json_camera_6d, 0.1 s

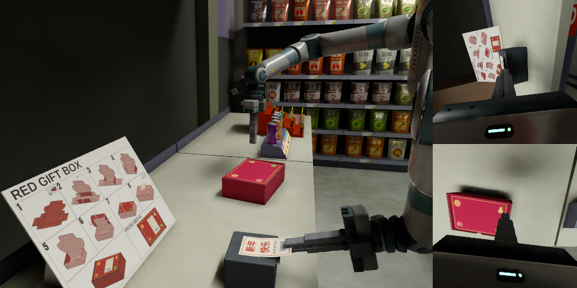R 148 -14 1321, -2 98 21, 45 -18 87, 0. L 165 224 720, -94 20 29, 26 94 20, 0. Base. Camera 499, -1 -96 -27
{"right": {"position": [0.148, -0.014, 1.321], "rotation": [-0.892, -0.107, 0.438, 0.451, -0.176, 0.875], "gripper": 0.000}, "left": {"position": [0.165, 0.224, 0.720], "rotation": [0.234, -0.261, 0.936, 0.262, 0.945, 0.198], "gripper": 0.000}, "base": [0.000, 0.000, 0.000]}

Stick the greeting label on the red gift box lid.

{"right": {"position": [0.149, -0.014, 1.321], "rotation": [-0.892, -0.108, 0.438, 0.451, -0.175, 0.875], "gripper": 0.000}, "left": {"position": [0.174, 0.194, 0.709], "rotation": [0.235, -0.260, 0.937, 0.262, 0.945, 0.197], "gripper": 0.000}, "base": [0.000, 0.000, 0.000]}
